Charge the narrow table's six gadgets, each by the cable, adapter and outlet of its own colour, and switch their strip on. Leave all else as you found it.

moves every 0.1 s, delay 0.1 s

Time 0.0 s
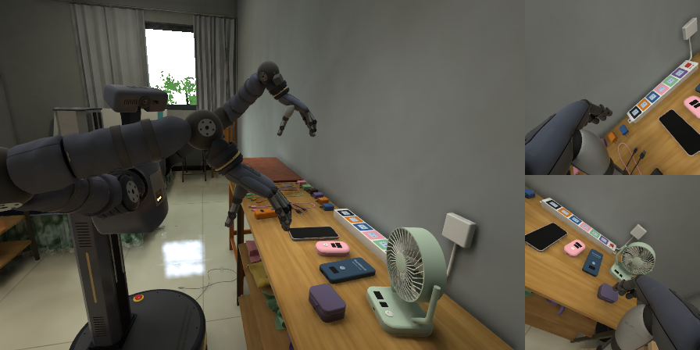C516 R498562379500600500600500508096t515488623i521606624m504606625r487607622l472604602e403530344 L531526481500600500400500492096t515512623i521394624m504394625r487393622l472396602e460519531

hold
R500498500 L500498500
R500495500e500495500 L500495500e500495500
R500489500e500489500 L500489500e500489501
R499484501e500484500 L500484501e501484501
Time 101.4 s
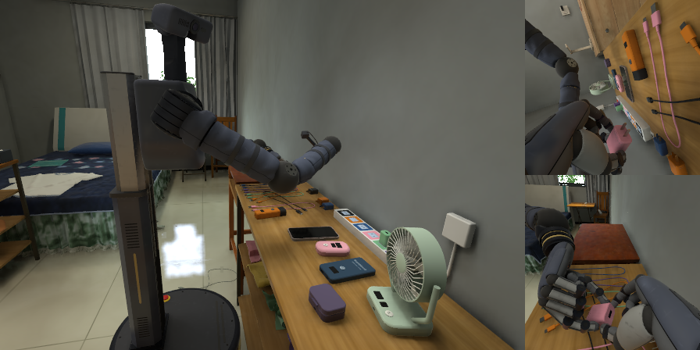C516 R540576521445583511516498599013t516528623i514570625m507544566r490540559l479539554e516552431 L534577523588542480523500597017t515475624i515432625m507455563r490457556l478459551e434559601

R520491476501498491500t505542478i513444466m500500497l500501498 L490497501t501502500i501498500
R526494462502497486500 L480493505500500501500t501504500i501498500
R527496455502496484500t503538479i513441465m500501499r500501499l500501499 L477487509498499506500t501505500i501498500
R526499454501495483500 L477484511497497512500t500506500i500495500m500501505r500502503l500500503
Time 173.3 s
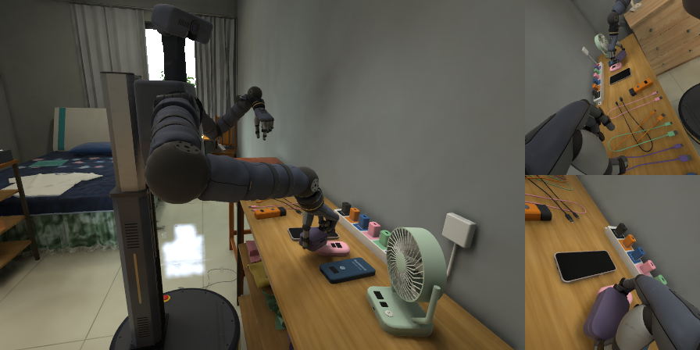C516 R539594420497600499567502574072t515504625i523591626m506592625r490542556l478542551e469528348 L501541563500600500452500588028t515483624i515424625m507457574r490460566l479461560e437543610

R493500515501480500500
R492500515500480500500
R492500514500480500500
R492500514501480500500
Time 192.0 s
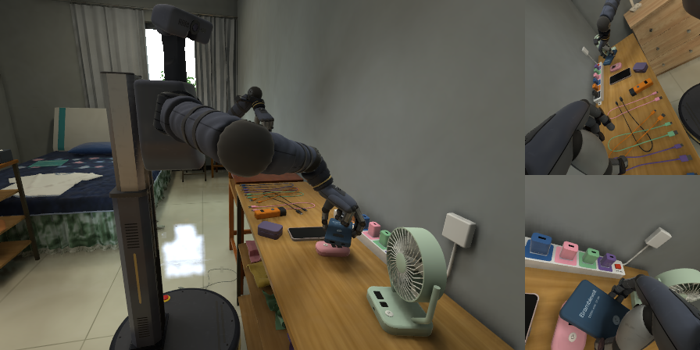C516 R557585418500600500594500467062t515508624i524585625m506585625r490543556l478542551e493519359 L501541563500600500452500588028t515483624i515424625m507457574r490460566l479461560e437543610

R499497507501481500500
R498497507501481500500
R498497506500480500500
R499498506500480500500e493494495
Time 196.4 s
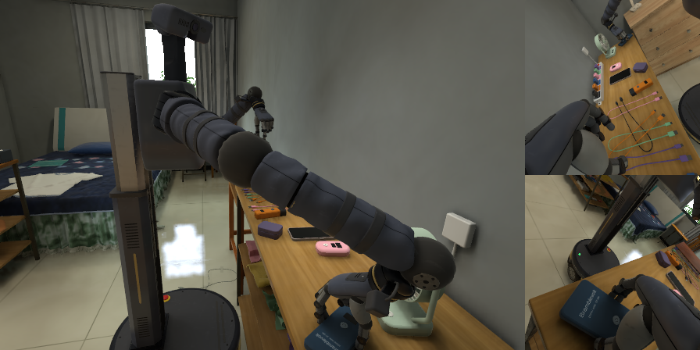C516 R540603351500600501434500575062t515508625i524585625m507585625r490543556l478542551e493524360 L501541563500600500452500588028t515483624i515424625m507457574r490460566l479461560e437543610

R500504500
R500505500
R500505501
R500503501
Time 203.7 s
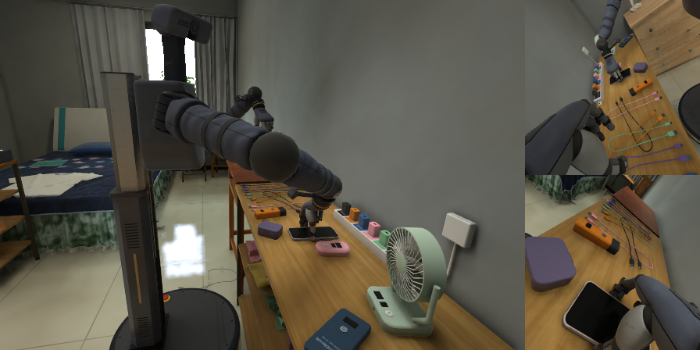C516 R543606453501600499487501599081t515498625i524592625m507596625r490540566l478539560e506525372 L501541563500600500452500588028t515483624i515424625m507457574r490460566l479461560e437543610

Rt500506501i500496500m499497500
Rt500519501i499489500m499491500r500500497l501501498
Rt501531499i499483500m500486499
Rt501532498i499483500m500485499r500500497l501501497
Rt502532497i499480499m500486499r500500497l501500497
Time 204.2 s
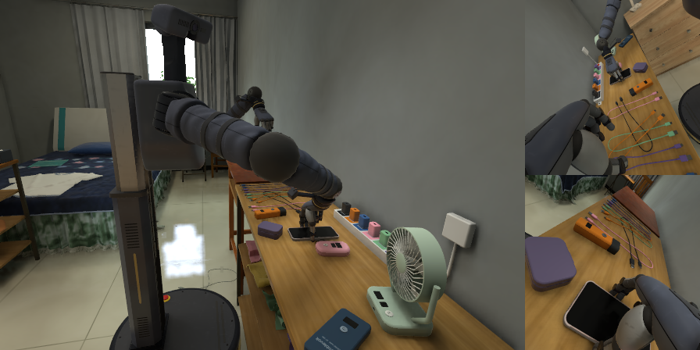C516 R542606453501600499487501599073t515503625i524591625m506592625r490540564l479540558e506525372 L501541563500600500452500588028t515483624i515424625m507457574r490460566l479461560e437543610

Rr500500497
Rr500500497l500500498
Rr500500497l500500498
hold
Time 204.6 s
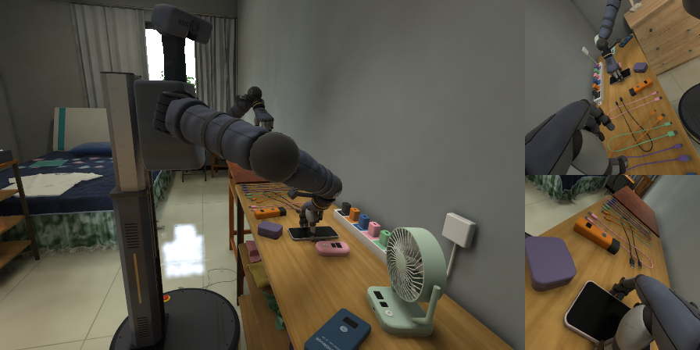C516 R543606453501600499487501599073t514503625i524591625m506591625r490540560l479540555e506525372 L501541563500600500452500588028t515483624i515424625m507457574r490460566l479461560e437543610

R500496499t503531497i498480499r500501497l500501498
R500490499
R501483500
R500479500r500501499l500501498
R499484500
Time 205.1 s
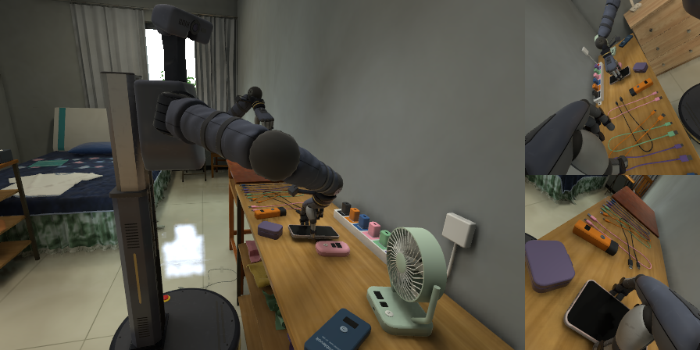C516 R543603452501600498487502599073t515502625i524590625m506591625r490541557l478541553e506524371 L501541563500600500452500588028t515483624i515424625m507457574r490460566l479461560e437543610

hold
Rr499501499
hold
R500498500
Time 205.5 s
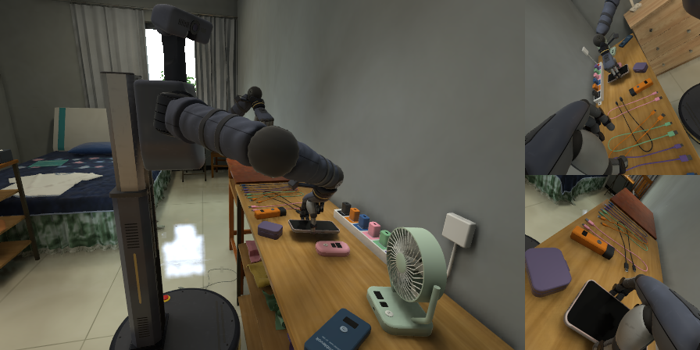C516 R543599452501600498487502599073t515502625i524590625m506591625r490542556l478541551e505522370 L501541563500600500452500588028t515483624i515424625m507457574r490460566l479461560e437543610

R499492499500502500500
R499485497500504500500
R499487492500509500500e491489489
R500492488501514500500e487490486
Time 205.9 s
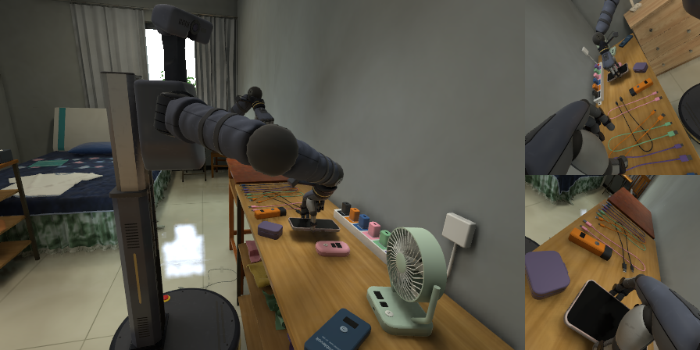C516 R542595452500600498491502600073t515502625i524590625m506591625r490542556l478542551e503519368 L501541563500600500452500588028t515483624i515424625m507457574r490460566l479461560e437543610

R499497484501517500500
R499499482500519499500
R499499482500519499500
R498499483500519500500
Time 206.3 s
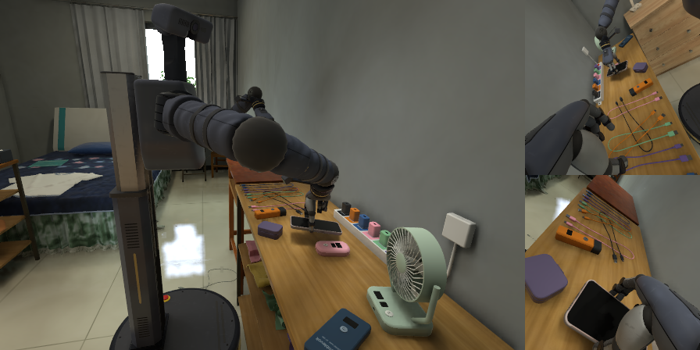C516 R542594444500600499517501598073t515502625i524590625m506591625r490542556l478542551e496517361 L501541563500600500452500588028t515483624i515424625m507457574r490460566l479461560e437543610

R498500483500519500500
R499500483500519499500
R499500482500519499500
R498500482500520500500
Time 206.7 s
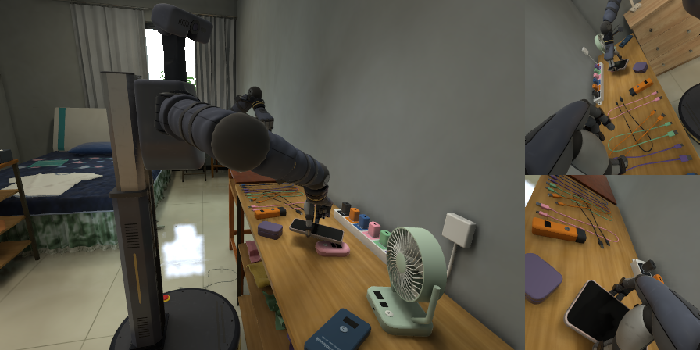C516 R542594438500600499541501591073t515502625i524590625m506591625r490542556l478542551e490516357 L501541563500600500452500588028t515483624i515424625m507457574r490460566l479461560e437543610

R498499482500520500500
R499499483500519500500
R499500483500519500500
R499500483500519500500
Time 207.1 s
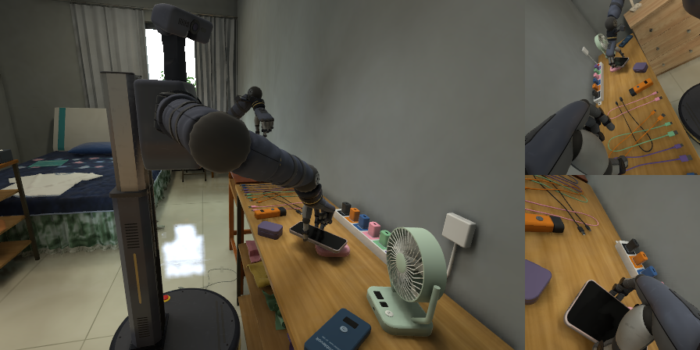C516 R541594429500600499568501573073t515502625i524590625m506591625r490542556l478542551e481516351 L501541563500600500452500588028t515483624i515424625m507457574r490460566l479461560e437543610

R498500482500520500500
R499499482500520500500
R499500483500519500500
R499500483500519499500
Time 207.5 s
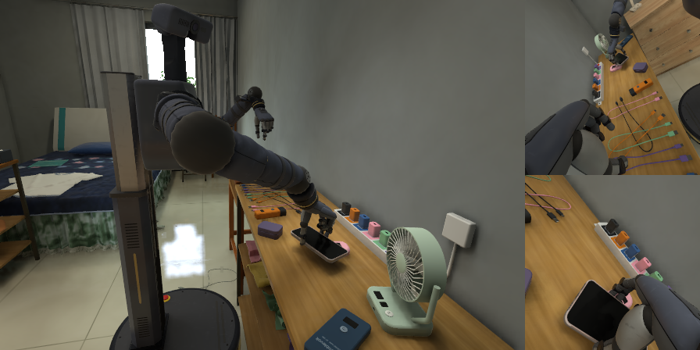C516 R541595422500600499586501551073t515502625i524590625m506591625r490542556l478542551e476515349 L501541563500600500452500588028t515483624i515424625m507457574r490460566l479461560e437543610

R498500483500519500500
R498500482500519500500
R499499482500520500500
R499499483500520500500
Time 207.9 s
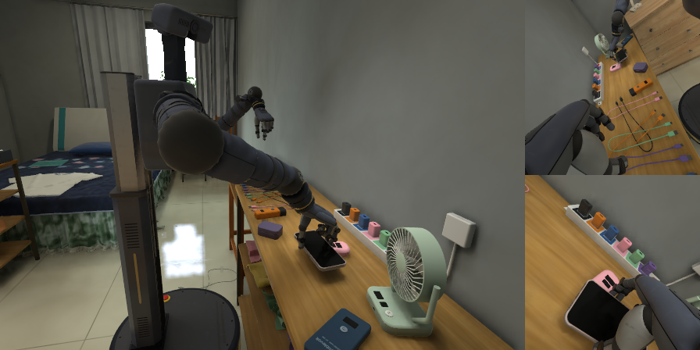C516 R540595415500600500596500528073t515502625i524590625m506591625r490542556l478542551e473515348 L501541563500600500452500588028t515483624i515424625m507457574r490460566l479461560e437543610

R499500483500519500500
R498500483500519500500
R498500482499519500500
R499500482499519500500
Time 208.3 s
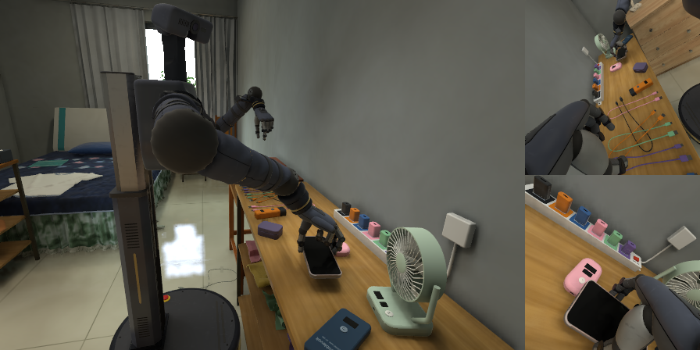C516 R540595408500600500600500499073t515502625i524590625m506591625r490542556l478542551e471515347 L501541563500600500452500588028t515483624i515424625m507457574r490460566l479461560e437543610

R499500483500519500500
R499499483500519500500
R499499483500519500500
R499500483500519500500
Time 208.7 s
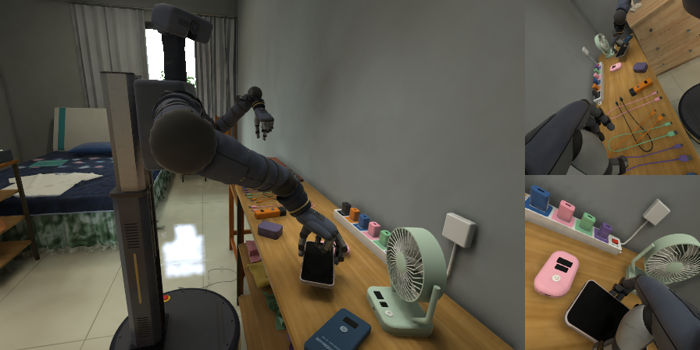C516 R540595400500600500596500471073t515502625i524590625m506591625r490542556l478542551e471515347 L501541563500600500452500588028t515483624i515424625m507457574r490460566l479461560e437543610

R498500482499519500500
R498500482499519501500
R499500483500519501500
R499501483500519500500
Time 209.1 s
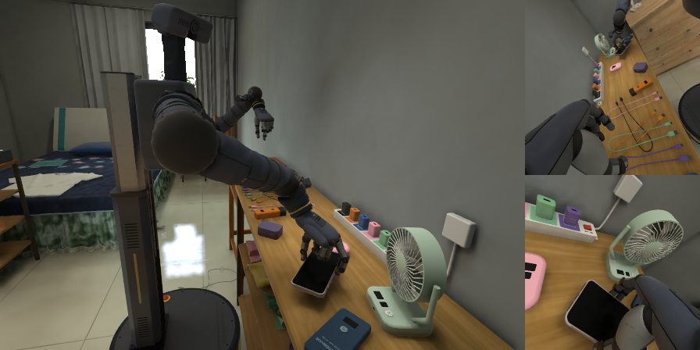C516 R539596392500600500584500445073t515502625i524590625m506591625r490542556l478542551e472515348 L501541563500600500452500588028t515483624i515424625m507457574r490460566l479461560e437543610

R499505484500516500500
R498511487500512500500
R499516492499507500500e509503503
R499518497e510503504
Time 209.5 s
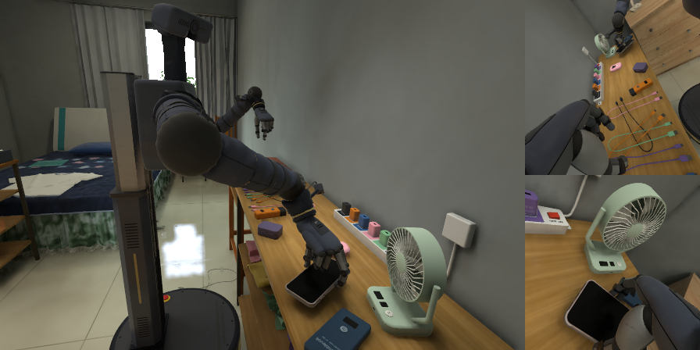C516 R539598386500600501568501427073t515502625i524590625m506591625r490542556l478542551e473516348 L501541563500600500452500588028t515483624i515424625m507457574r490460566l479461560e437543610

R501510500e506501502
R500503500
R500499500
hold
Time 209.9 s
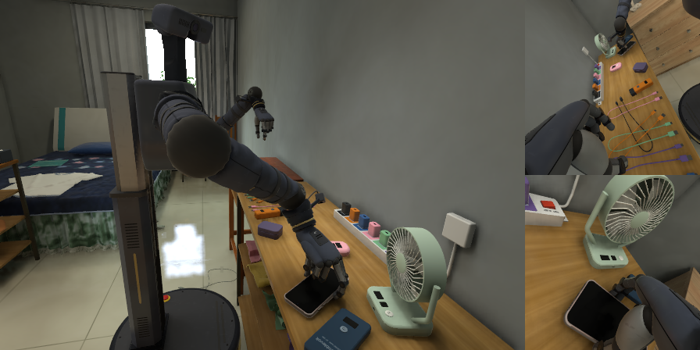C516 R539603385500600500567500426073t515502625i524590625m506591625r490542556l478542551e476517349 L501541563500600500452500588028t515483624i515424625m507457574r490460566l479461560e437543610

hold
R500502500
R500504500
R500506500
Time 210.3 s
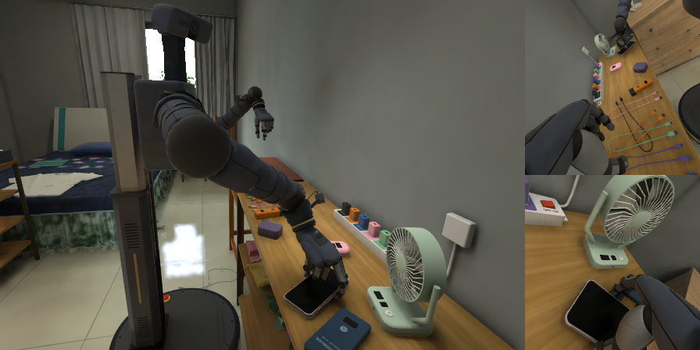C516 R539604385500600500567500426073t515502625i524590625m506591625r490542556l478542551e476517349 L501541563500600500452500588028t515483624i515424625m507457574r490460566l479461560e437543610

R500505500
R499503500
R499501500501500500500
hold
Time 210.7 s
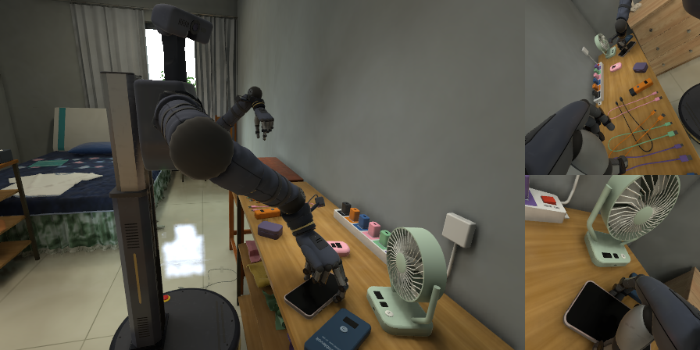C516 R539606385500600500567500426073t515502625i524590625m506591625r490542556l478542551e477517350 L501541563500600500452500588028t515483624i515424625m507457574r490460566l479461560e437543610

hold
Rt501524499i498485500m500490499r500501500
Rt500508501i499495501m500497500
Rt500499500i500501500m500501500r500499500
Rt500498500i500502500m500502500r500499500
R500501500t500497500i500503500m500504500
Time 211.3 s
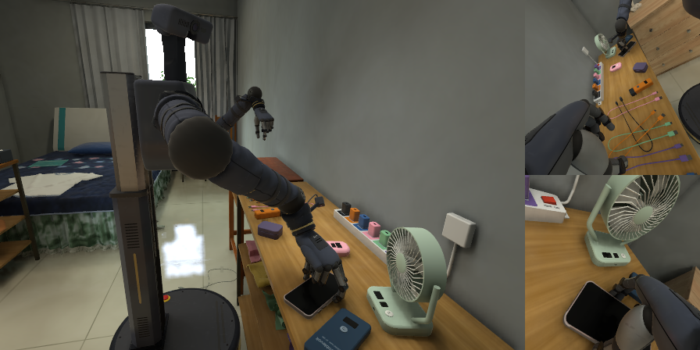C516 R539606385500600500567500426075t515501625i524591626m506591625r490542556l478542551e477517350 L501541563500600500452500588028t515483624i515424625m507457574r490460566l479461560e437543610

Rt500497500i500504500m500505500
Rt500494500i500508500m500509500r500500503l500500503
Rt500496500i500506500m500509500r500499504l500499503
Rm500508500r500499508l501498506
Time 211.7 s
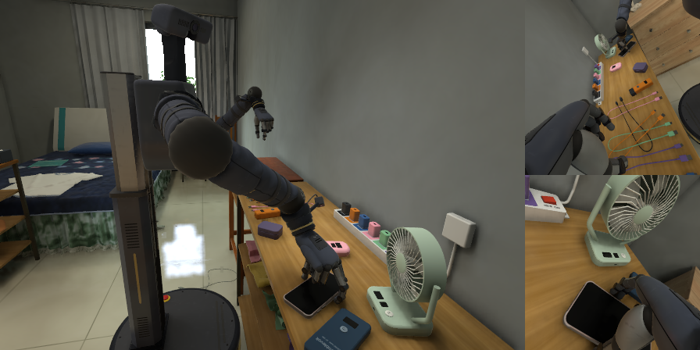C516 R539606385500600500567500426088t515495625i524598625m506597625r490541558l478541552e477517350 L501541563500600500452500588028t515483624i515424625m507457574r490460566l479461560e437543610

Rm500505500l500499504
Rl500500503
Rr500500502l500500502
Rm500501500r500500502
Rm500500501
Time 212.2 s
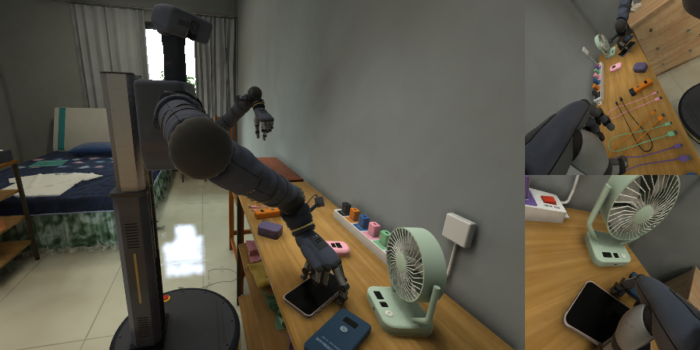C516 R539606385500600500567500426092t515494625i524600625m506603625r490540565l478540557e477517350 L501541563500600500452500588028t515483624i515424625m507457574r490460566l479461560e437543610

R500499500m500499500l501500501
R500493500
R500485500m500498500
R500481500m500498500l500499501
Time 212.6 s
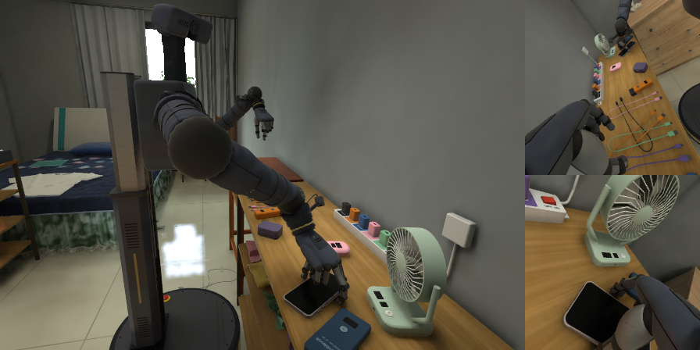C516 R539605385500600500567500426092t515494625i524600625m506602625r490540566l479540559e476517349 L501541563500600500452500588028t515483624i515424625m507457574r490460566l479461560e437543610

R500483500
R500490500
hold
hold
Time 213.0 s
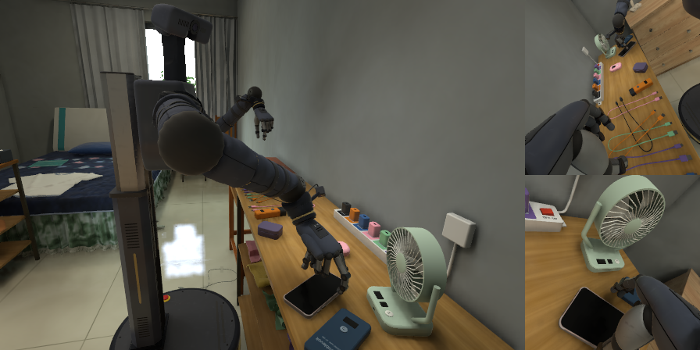C516 R539599385500600501567500426091t515494625i524600625m506600625r490540566l478539560e474515348 L501541563500600500452500588028t515483624i515424625m507457574r490460566l479461560e437543610

hold
R498499508500494500500t500507500i500492500m500492500
R496498517500487500500t500511500i500488500m500488500
R494498522500483500500i500489500m500488500
